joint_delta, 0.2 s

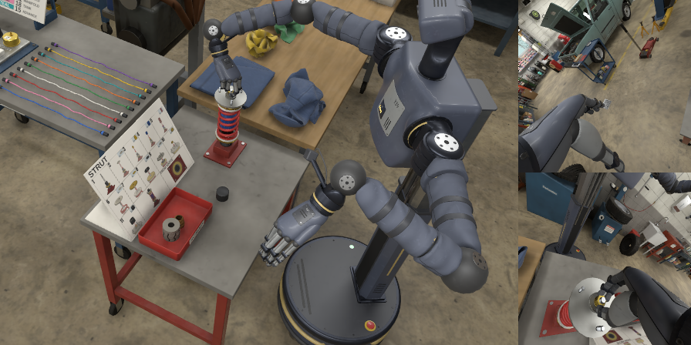R joints 84 47 -102 55 -51 92 62, 539 -353 316, -1 -1 -100, -53 85 -1, 12, tips 14 32 124, 23 60 125, 6 58 124, -10 43 56, -22 42 51. L joints 94 84 -70 117 70 -91 55, 470 430 551, 0 0 -100, -91 -42 0, 96, tips 15 12 123, 21 -106 124, 4 -106 125, -13 -107 122, -28 -104 102. Torso joints 861. Base. Camera 694 1038 1512, -14 -64 -76, -99 8 11

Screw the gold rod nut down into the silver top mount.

R495601515624525326725488t505515495i499492497m500496499r500500500l500500500 L501501501502500499501500 B500500500
